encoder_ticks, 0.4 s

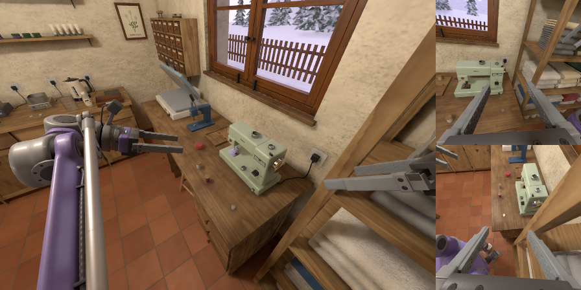R joints 36 -24 41 40 78 104, 267 -182 528, 46 39 -80, 58 -81 -6, 80. L joints 43 -13 78 72 101 95, 356 210 470, 46 -81 -35, -80 -56 23, 75. Torso joints 315. Camera 41 18 756, 75 16 -64, 21 -98 0
2452,1777,2515,2502,2935,3235,80,2540,1896,2937,2865,3200,3133,75,315

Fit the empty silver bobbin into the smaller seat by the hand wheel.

2452,1777,2515,2502,2934,3236,80,2409,1837,3036,2755,3024,3194,68,315
